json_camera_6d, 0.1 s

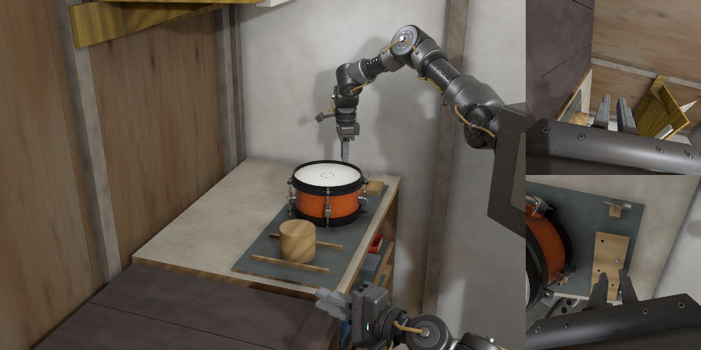R 274 -63 1928, 4 92 39, 0 -39 92, 20. L 112 230 1064, -78 -21 60, -5 -92 -38, 14. Camera 821, -3 -92 -39
{"right": {"position": [0.274, -0.063, 1.928], "rotation": [-0.999, 0.032, 0.016, 0.003, -0.390, 0.921], "gripper": 0.020}, "left": {"position": [0.112, 0.230, 1.064], "rotation": [-0.629, 0.324, -0.706, -0.047, -0.923, -0.382], "gripper": 0.014}}

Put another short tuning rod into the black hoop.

{"right": {"position": [0.274, -0.045, 1.948], "rotation": [-0.999, 0.043, -0.007, -0.023, -0.395, 0.918], "gripper": 0.020}, "left": {"position": [0.112, 0.230, 1.064], "rotation": [-0.629, 0.324, -0.706, -0.046, -0.923, -0.383], "gripper": 0.014}}
